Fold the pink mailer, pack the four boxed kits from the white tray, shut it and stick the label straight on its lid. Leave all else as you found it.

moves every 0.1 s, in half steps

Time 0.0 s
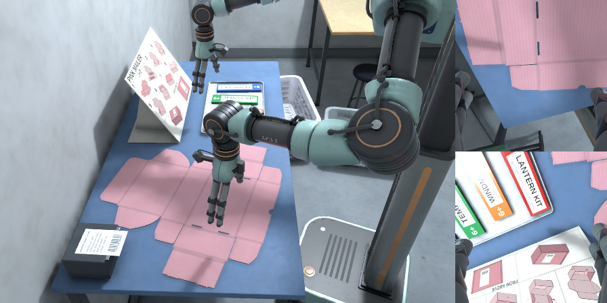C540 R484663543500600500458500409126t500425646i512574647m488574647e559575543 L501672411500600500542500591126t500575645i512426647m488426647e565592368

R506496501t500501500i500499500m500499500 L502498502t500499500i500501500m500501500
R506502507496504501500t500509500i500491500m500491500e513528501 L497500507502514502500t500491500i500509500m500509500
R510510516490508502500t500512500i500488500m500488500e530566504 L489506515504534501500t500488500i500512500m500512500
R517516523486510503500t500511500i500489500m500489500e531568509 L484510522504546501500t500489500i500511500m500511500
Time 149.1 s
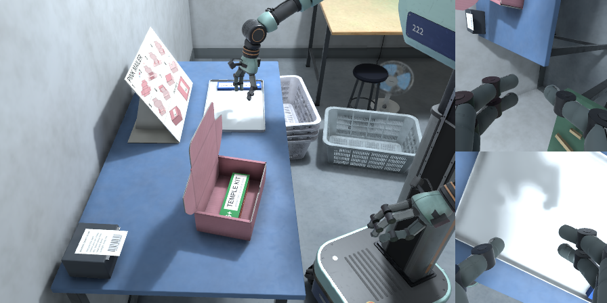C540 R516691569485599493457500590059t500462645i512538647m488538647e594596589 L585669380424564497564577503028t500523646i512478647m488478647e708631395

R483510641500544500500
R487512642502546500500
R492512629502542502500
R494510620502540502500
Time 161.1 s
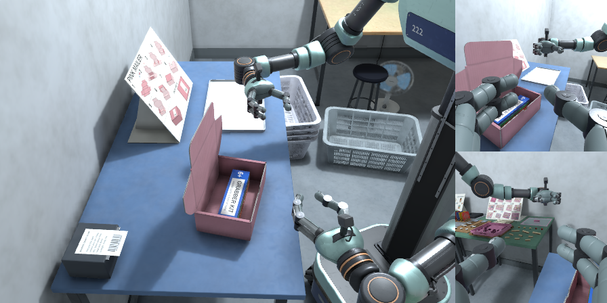C540 R534646470531500405405500469058t500462646i512537646m488537647e592637545 L543646385469500595595500531028t500523646i512478647m488478647e627631369

B525523454
B531528442
B536531434
B538532430
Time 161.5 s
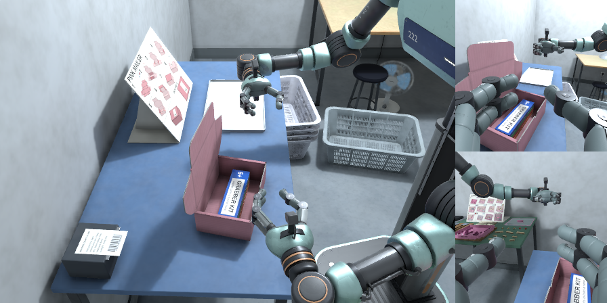C540 R527647474515500401401500485058t500462646i512537646m488537647e597637539 L522647388485500599599500515028t500523646i512478647m488478647e603631360

B540534426
B541535423
L502498502 B540533427
B538532431
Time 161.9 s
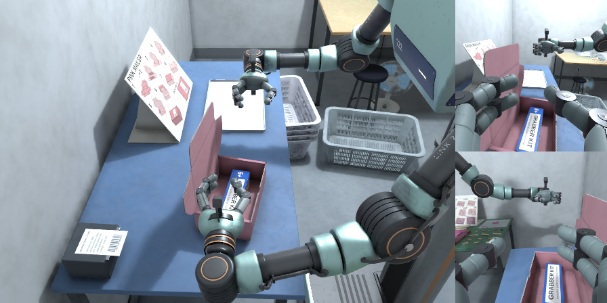C540 R520647483492500400400500508058t500462646i512537646m488537647e603637531 L496647400507500600600500493028t500523646i512478647m488478647e569631354

B534529437
B528525446
B522519458
B516515469
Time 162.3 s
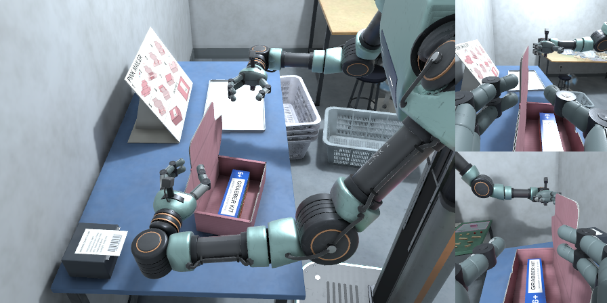C540 R515647490476500403403501524058t500462646i512537646m488537647e606637524 L478647413524500597597500476028t500523646i512478647m488478647e543631355

B509508483
hold
hold
hold
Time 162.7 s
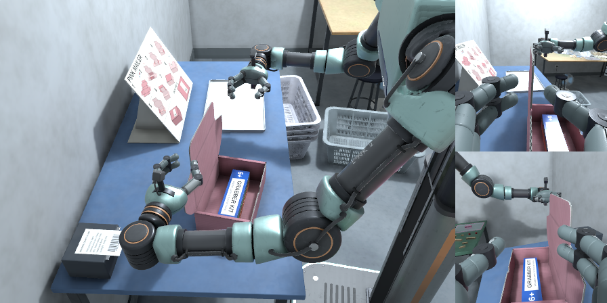C540 R515647492473500404404500527058t500462646i512537646m488537647e607637523 L476647415527500596596500473028t500523646i512478647m488478647e539631356

hold
hold
hold
hold
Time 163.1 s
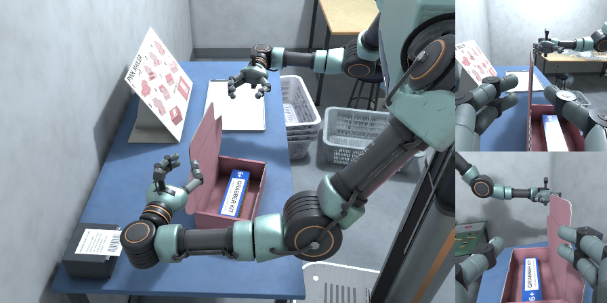C540 R515647492473500404404500527058t500462646i512537646m488537647e606637523 L476647416526500596596500474028t500523646i512478647m488478647e538631356

hold
hold
R467498483t500508500i500493501m500492500 L509496510
R431498466500498500500t500512500i500488501m500488500 L511496520
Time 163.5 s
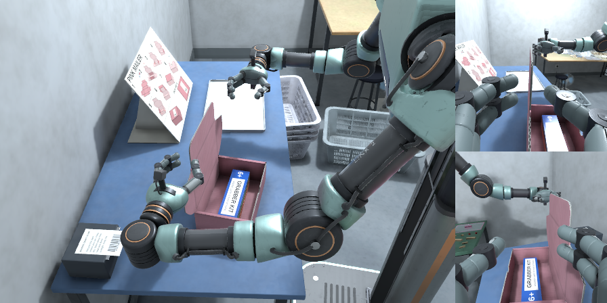C540 R513647491473500404404500527055t500464646i512536646m488536647e603638521 L476646416526500596596500474028t500523646i512478647m488478647e539631356

R418496457t500512499i500488500m500487499 L510498526500498500500
R426498455500498500500t500504499i500497499m500497499 L510498524
R444498451t500513496i500490497m500490497 L514496524
R459496448502500502500t500503500i500497500m500498500 L514496524
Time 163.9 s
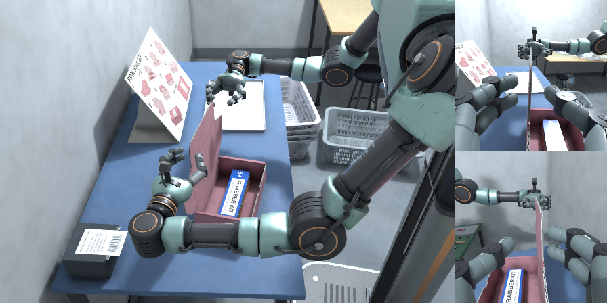C540 R496647481475499403403500525033t500475645i512525646m488525646e586638511 L478646422526500597597500474028t500523646i512478647m488478647e542634359

R474496447t500512497i500490498m500490498 L512496524500500502500
R480498449t500497502i500500501m500500501 L511498522
R491500469t500504499i500496499m500496499 L507498513
R497498488t500494502i500503501m500503501
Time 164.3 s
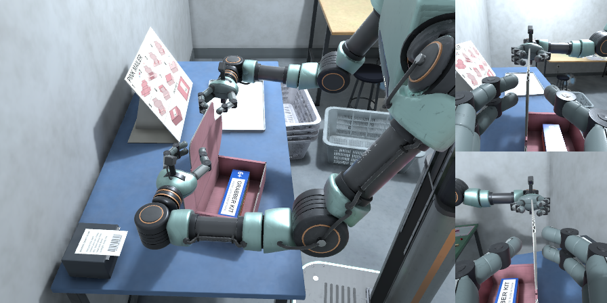C540 R491646471475500403403500525022t500481644i512520646m488520646e582639505 L480646426526500597597500474028t500523646i512478647m488478647e543635361

Rt500496501
Ri500503501m500503501
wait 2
R504498499
hold
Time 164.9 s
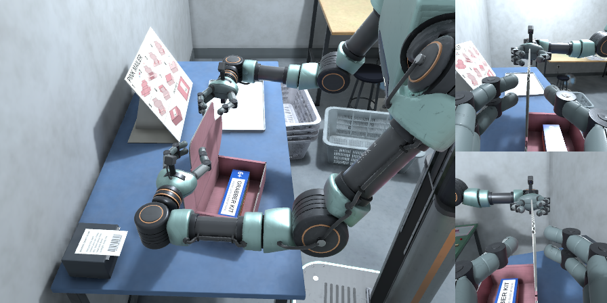C540 R491646471474500403403500526028t500477645i512522646m488522646e583639505 L480646426526500597597500474028t500523646i512478647m488478647e543635361

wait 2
Rt500504500i500496500m500496500 Lt500494500i500505500m500506500
hold
Rt500504500i500496500m500496500 Lt500494500i500505500m500506500
Rt500504500i500496500m500496500 Lt500494500i500505500m500506500
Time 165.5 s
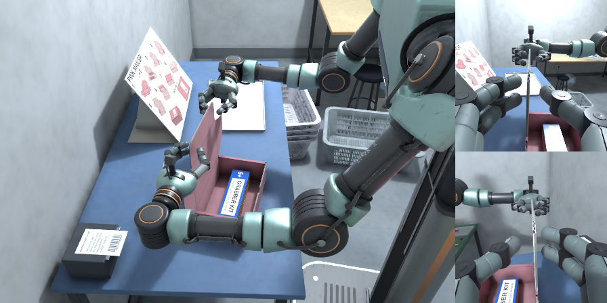C540 R491646471474500403403500526021t500481645i512518646m488518646e583639505 L480646426526500597597500474018t500517646i512482647m488483647e543635361

Rt500504500i500496500m500496500 Lt500494500i500505500m500506500
Rt500504500i500496500m500496500 Lt500494500i500505500m500506500
Rt500504500i500496500m500496500 Lt500494500i500505500m500507500
Rt500504500i500496500m500496500 Lt500494500i500505500m500507500
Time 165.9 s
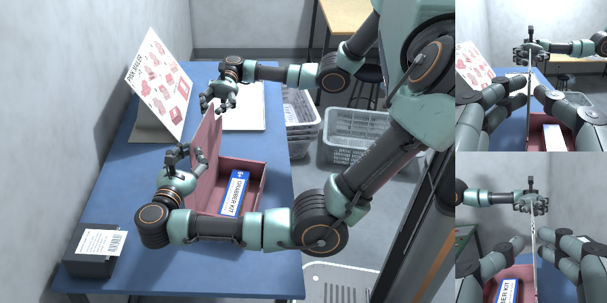C540 R491646471474500403403500526012t500485645i512514646m488514646e583639505 L480646426526500597597500474005t500511646i512488647m488489647e543635361

Rt500504500i500496500m500496500 Lt500495500i500506500m500507499
Rt500504500i500496500m500496500 Lt500499500i500506500m500502499
Rt500504500i500496500m500496500 Lt500498499i500501500m500504499
Rt500504500i500495500m500496500 Lt500486493i500508496m500512495
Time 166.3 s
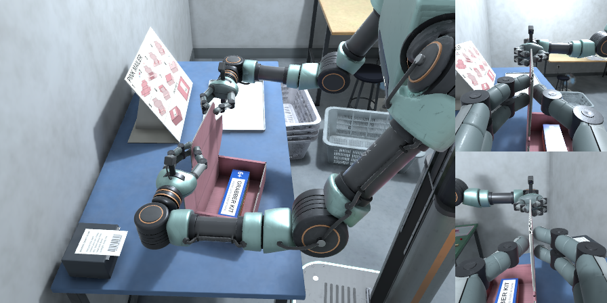C540 R491646471474500403403500526003t500490645i512510646m488510646e583639505 L480646426526500597597501474000t500509647i512492648m488492648e543635361

Rt500504500i500495500m500495500 Lt500476486i500516491m500520490
Rt500501500i500499500m500499500 Lt500469480i500522488m500526486
Rt500511495i500492496m500492496 Lm500525486
Rt500521487i500484491m500484491 Lt500471481
Rt500528481i500478487m500478487
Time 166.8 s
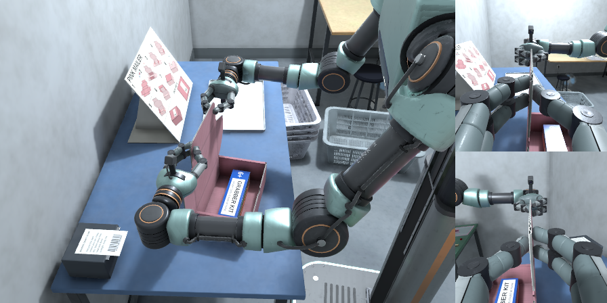C540 R491646471474500403403500526000t500492645i512507646m488507646e583639505 L480646426526500597597501474000t500507645i512493646m488493647e543635361

Rt500526482i500479488m500479488
Rt500526483i500478488m500478488
Rm500479489
R508498500502500508500 L508498498502500508500
R520500498505498521500 L517500494505500521500
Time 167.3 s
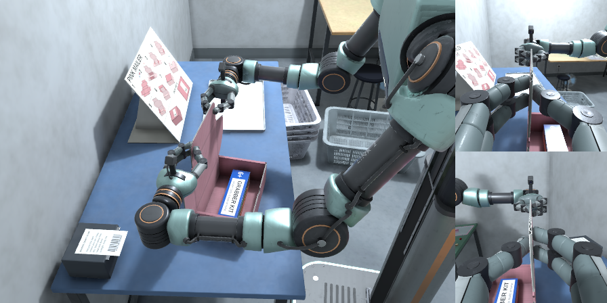C540 R492646471474500403403497526000t500493644i512507646m488507646e583639504 L480646426525500597597503475000t500507645i512493646m488493647e544635361

R532500495511498539500 L531500491511500539500
R543502490514500554500 L542502488514500552500
R549506489517500564500 L548506487517500564500
R553510488518500572500 L552510486518500572500
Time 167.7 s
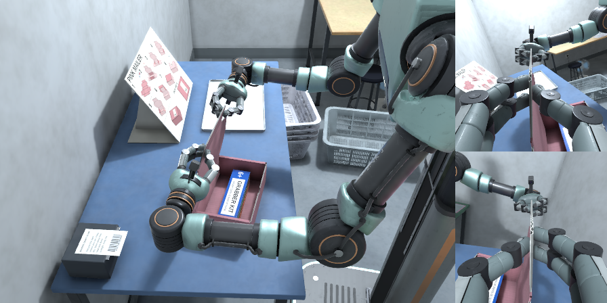C540 R500647468475500403411460523000t500493644i512508646m488506646e591642504 L488647424525500597589540477000t500507645i512492646m488494647e552639357

R553516488520500578500 L552516486520500578500
R551522489523498585500 L550522487523500585500i500523487m500523487
R543524490524498587500 L542524488524502587500
R530524495523500583500 L529522491521502583500
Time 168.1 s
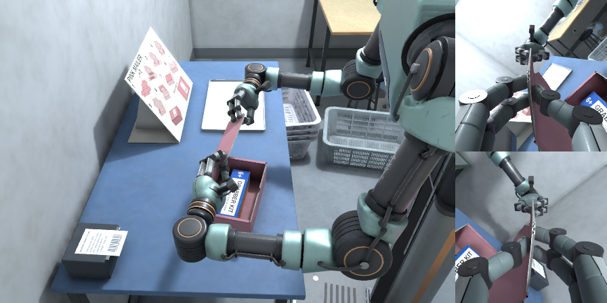C540 R510652466475500403450414513000t500493644i512509646m488505645e601644502 L498652422525500597550586487000t500507645i512491646m488495647e562642353

R518524498520500580500 L517524494520500580500
R514528499520498580500 L511526495520500578500
R510528500522500579500 L509526496520500580500
R506530501522500581500i500475487m500481490 L506528499521500581500
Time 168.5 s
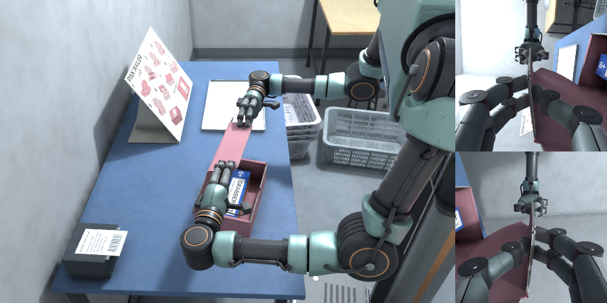C540 R513658465475500403507400499000t500493644i512509646m488506645e604645501 L501658421525500597493600502000t500507645i512491646m488495647e564642353

R502530502522500577500 L502528500520500580500
R497530503521500575500 L496526501520500578500
R493526504521500573500 L492524502519500574500
R491524504520500571500 L488522503518500572500
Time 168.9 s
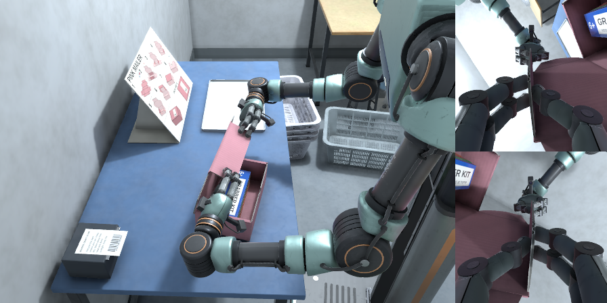C540 R512664465475500403560421485000t500493644i512508646m488506646e601644501 L500664421525499597440579516000t500507645i512492646m488495647e561642355

R491522504518500563500 L488518501517500564500
R491516504514500554500 L490512500512500555500
R497506503506500519500 L496502499504498520500
R506492501493500469500 L503488497491498467500
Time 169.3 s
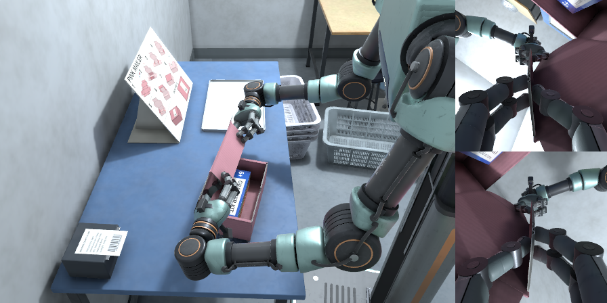C540 R510667466475500403582447479000t500493644i512508646m488506646e597644501 L498668422526500597418553522000t500507645i512492646m488495647e558641357

R510478498483500432500 L507476496483500432500
R510470498478500413500 L507468496479500415500
R502466502476500405500 L500464498474500405500
R493464504474502401500 L492462502474500401500
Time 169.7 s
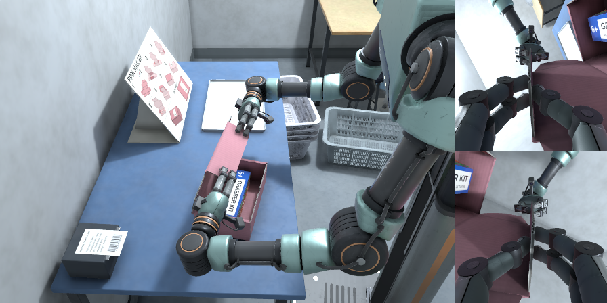C540 R511662466475500403538408490000t500493644i512508646m488506646e600644501 L499662422525500597463592510000t500507645i512492646m488494647e560642355

R483462506474502401500 L482460504476500403500
R475462508473500399500 L473460506476500403500
R474466510478500413500 L473464506477500415500
R487482507487500454500 L486480503487500454500
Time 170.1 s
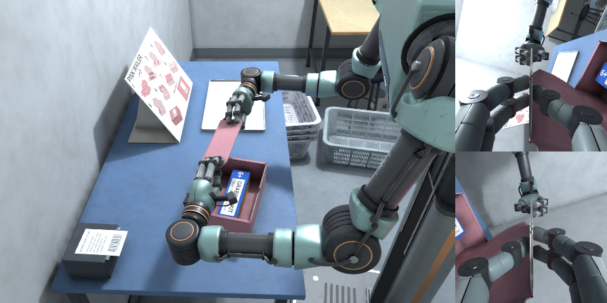C540 R505654467475500403471405508000t500493644i512507646m488507646e596643502 L494654423526500597530595492000t500507645i512493646m488494647e557641356

hold
R504498501499500496500
hold
hold
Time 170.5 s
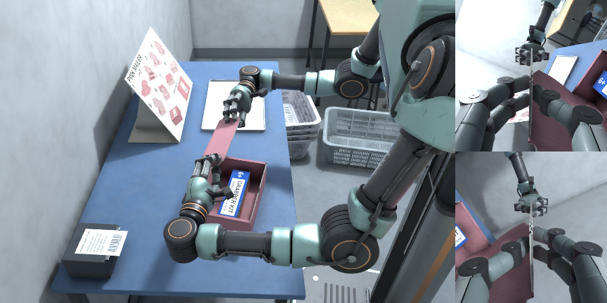C540 R505654467475500403464407510000t500493644i512507646m488507646e596643502 L493654423525500597536593491000t500507645i512493646m488494647e556641356

Rt500521488i500481490m500483492 Lt500476486i500518491m500519490
Rt500508496i500492497m500493497 Lt500491496i500507497m500508497
Rt500499500i500501500m500501500 Lt500501500i500499500m500499500
Rt500498500i500502500m500502500 L502498500t500502500i500498500m500498500
Rt500497500i500503500m500503500 Lt500503500i500497500m500497500
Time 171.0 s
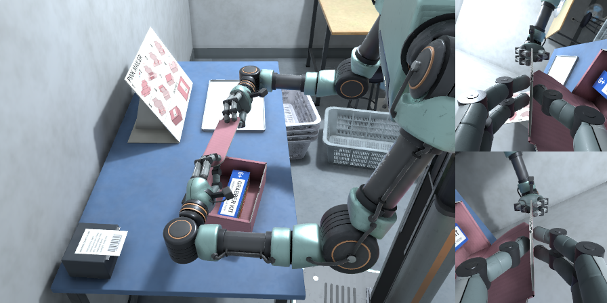C540 R505654467475500403464407510002t500491645i512510647m488509647e596643503 L493654423525500597536593491001t500510646i512491646m488491648e556640356

Rt500497500i500503500m500503500 Lt500503500i500496500m500496500
Rt500489500i500511499m500512499 Lt500511499i500489500m500489499
Rt500484501i500515500m500516500 Lt500517499i500484500m500483499
Rm500513500 Li500487500m500486499
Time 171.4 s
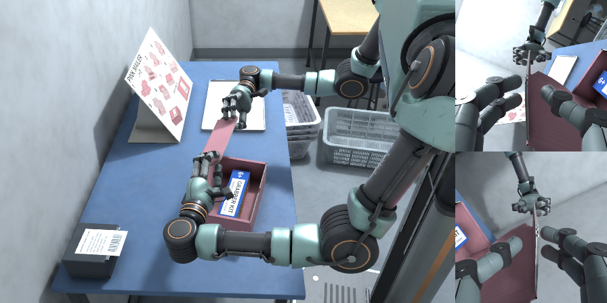C540 R505654467475500403464407510025t500479645i512521646m488521646e596643503 L493654423525500597536593491025t500522645i512479646m488480647e556640356

Lt500508500
hold
Rt500498500
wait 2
R503498503 L501498496
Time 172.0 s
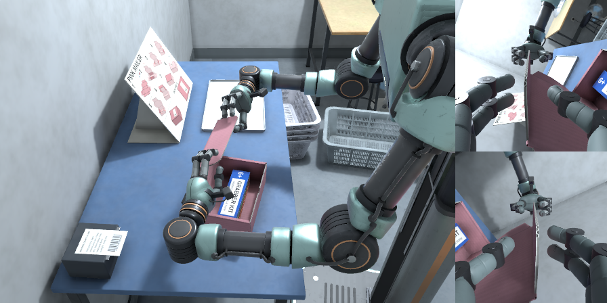C540 R505654467475500403464407510036t500473646i512526647m488526646e596643503 L493654423525500597536593491036t500527645i512474646m488474646e556640356

R511498530 L495498468
R518498563 L485498436498498500500
R520496578504504491500 L479496425490494494500
R515490577509510477500 L478490429480490486500
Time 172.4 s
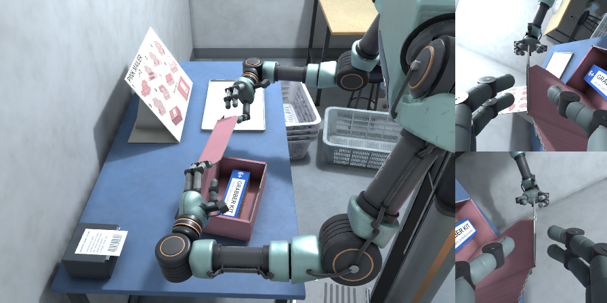C540 R508653481473504404459409508036t500473646i512526647m488526646e598641511 L489653410523504597540591487036t500527645i512474646m488474646e554638348

R508484562517520459500 L479484443465480473500
R502480545525528445500 L479480460452472462500
R495476532529534436500 L480476474445468457500
R489474525530536432500 L478474483441466456500
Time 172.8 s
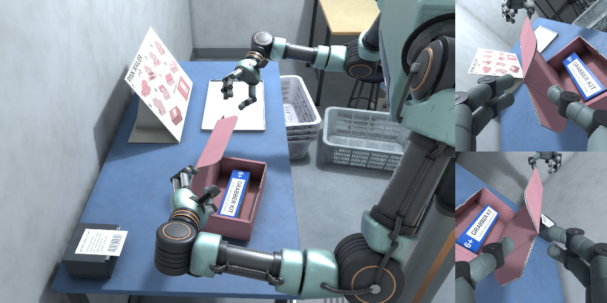C540 R507650490461535415427432505036t500473646i512526647m488526646e607637522 L484650402509535593566568469036t500527645i512474646m488474646e557634335

R484474522529536430500 L477476489440464454500
R483476522529536430500 L473476490438464453500
R482484520528534432500 L476482493440464454500
R484500512525532439500 L480500501448468461500
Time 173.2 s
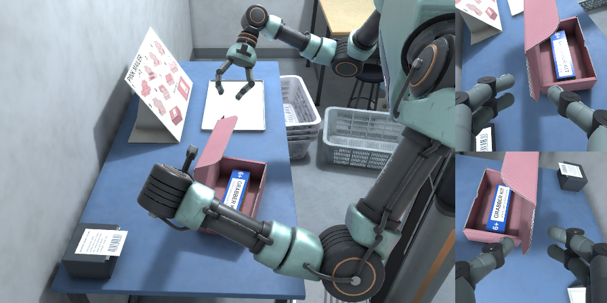C540 R503647495469570435405473517036t500473646i512526647m488526646e597636523 L478647400504570571591526468036t500527645i512474646m488474646e550632338

R485526497520524452500 L488526511460476470500
R485556481513516468500 L497554521473486480500
R491560477509508484500 L503560524485492489500
R499534486 L505534513
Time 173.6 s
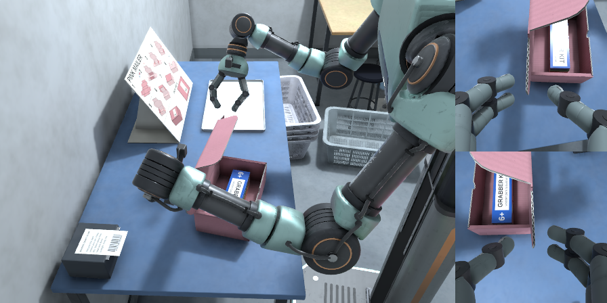C540 R500658492479581445404492525036t500473646i512526647m488526646e586639510 L477658403508581559596508475036t500527645i512474646m488474646e546635352

hold
hold
hold
hold
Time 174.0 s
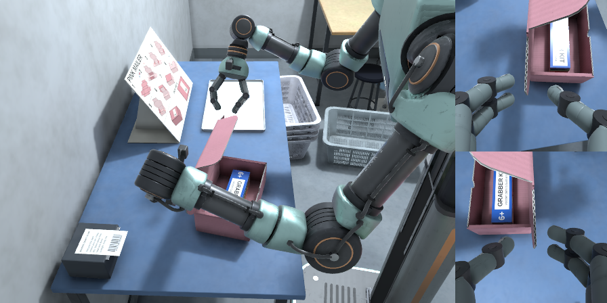C540 R501658492478581445404491525036t500473646i512526647m488526646e586639509 L477658403508581559596509475036t500527645i512474646m488474646e547635353

R500498500
R500498500 L500498500
R500498500
hold
L502498500
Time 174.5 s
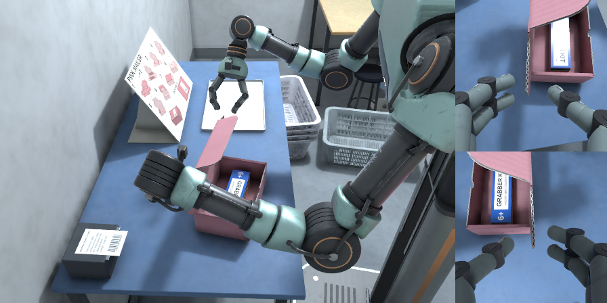C540 R500658492478581445404491525036t500473646i512526647m488526646e586639509 L477658403508581559596509475036t500527645i512474646m488474646e546635353

hold
R502500498 L502500502
R495518485500500498500 L502518516500502498500
R488542472499500496500 L500542535499502496500
R486552466499502496500 L501550541
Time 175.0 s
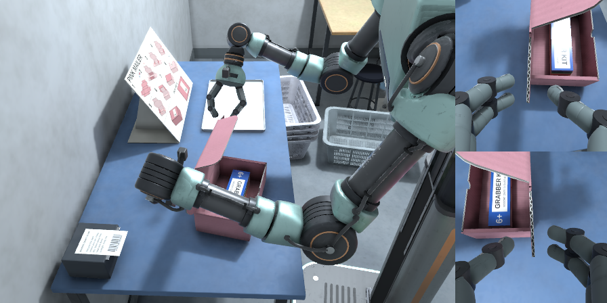C540 R498665488480581445404493525036t500473646i512526647m488526646e585640505 L477664408510581558596507474036t500527645i512474646m488474646e546636358

R489548468 L504546538500500498500
R495528479500500498500 L505528523
L504510509
R502498500
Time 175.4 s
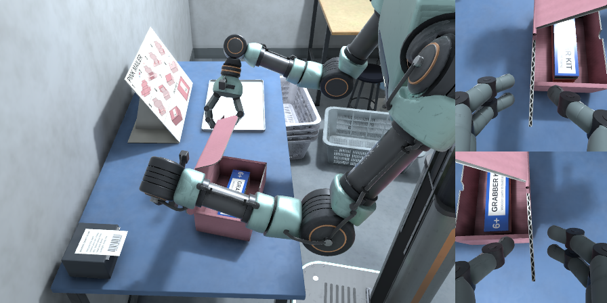C540 R497670485481581444404495526036t500473646i512526647m488526646e584641499 L477670412511581558596506474036t500527645i512474646m488474646e548638363

hold
Rt500504500i500497500m500497500 Lt500497500i500503500m500503500
Rt500506500i500495500m500495500 Lt500496500i500504500m500504500
Ri500495500 Lt500496500i500504500m500504500
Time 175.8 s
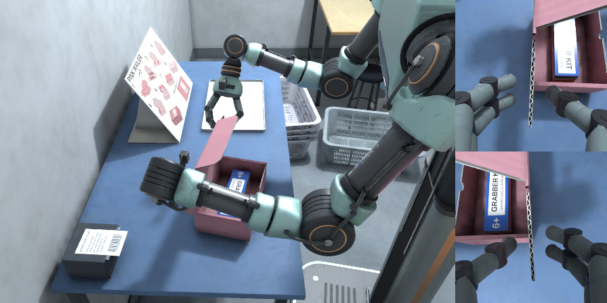C540 R496670485481581444404495526029t500477646i512523647m488523646e584641499 L477670412511581558596506474030t500524645i512477646m488476646e548638363

Rt500505500i500495500m500496500 Lt500496500i500504500m500504500
Rt500505500i500495500m500496500 Lt500496500i500504500m500504500
Rt500505500i500495500m500496500 Lt500496500i500504500m500504500
Rt500505500i500495500m500496500 Lt500496500i500504500m500504500
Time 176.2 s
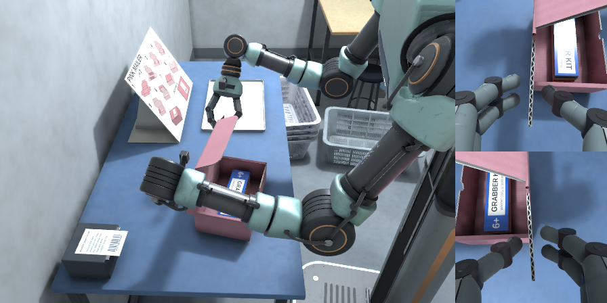C540 R497670485481581444404495526018t500482646i512517647m488518646e584641499 L477670412511581558596506474021t500519645i512481646m488481646e548638363

Rt500505500i500495500m500496500 Lt500496500i500504500m500504500
Rt500505500i500495500m500496500 Lt500496500i500504500m500504500
Rt500505500i500495500m500496500 Lt500496500i500504500m500504500
Rt500505500i500495500m500496500 Lt500496500i500504500m500504500
